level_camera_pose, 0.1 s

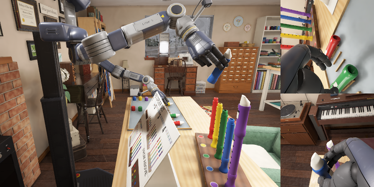R 275 69 580, 71 69 8, -12 23 -97, 22, tips 15 27 124, 23 63 125, 6 64 126, -10 42 56, -22 41 51. L 162 429 1054, 57 82 -4, -3 7 100, 44, tips 15 -18 124, 24 -77 125, 6 -77 125, -10 -40 66, -21 -39 59. Base. Camera 496, 0 29 96, 100 1 0
R569517395571569508488523403022t500500500i500500500m500500500r500500500l500500500 L541607513557582496497507600044t500500500i500500500m500500500r500500500l500500500 B500500500

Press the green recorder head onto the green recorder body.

R576527387576565496485512402007t502521493i499490496m499488496 L541607514558582496497507600044t500499500
